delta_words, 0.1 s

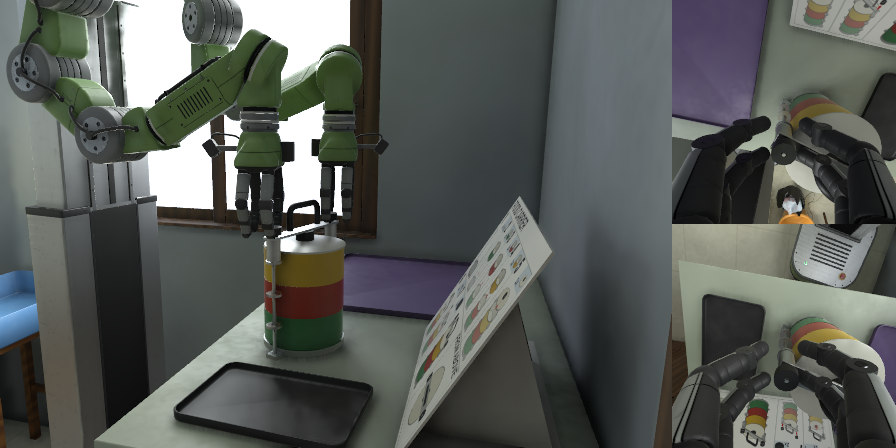R -117 160 810, 0 100 0, 9 0 100, 28, tips 19 -22 147, 18 22 146, -18 23 147, -18 -23 147. L 4 160 950, 0 100 0, -8 0 -100, 28, tips 18 22 147, 18 -21 147, -18 -23 147, -18 23 147. Base. Camera 384, 0 19 98, 100 -1 0

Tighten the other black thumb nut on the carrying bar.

R right 0 tipaway 0 open 1t500500500i500500500m500501500r500499500 L right 0 tipaway 0 open 2t500500500i500499500m500499500r500501500 B500500500
